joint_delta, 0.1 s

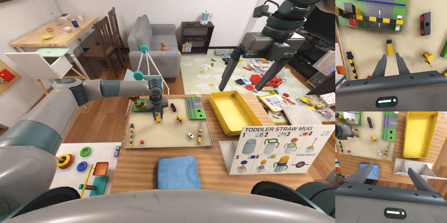R joints 121 57 -94 126 -64 97 -110, 443 -278 421, 0 0 -100, 0 -100 0, 128. L joints 75 23 -96 101 -106 82 -85, 555 51 66, 0 0 -100, 25 -97 0, 34. Torso joints 717. Camera 130 -3 694, 60 -1 -80, -2 -100 0

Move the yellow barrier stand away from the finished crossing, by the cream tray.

L496500498497496497499500
